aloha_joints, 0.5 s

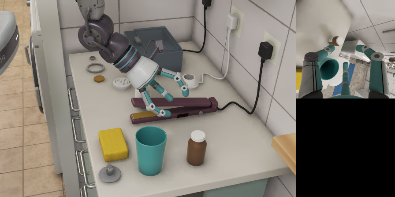R joints 10 52 121 -41 60, 534 -82 177, 73 -13 -67, 19 -91 38, 54, tips 0 -34 123, 29 17 124, -30 17 123. Torso joints 780. Camera 457 -783 658, 3 83 -56, 100 -2 2
[0.174, 0.901, 2.117, -0.711, 1.039, 0.46, 0.000, -0.034, 0.123, 0.029, 0.017, 0.124, -0.030, 0.017, 0.123, 0.780]

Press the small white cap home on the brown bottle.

done
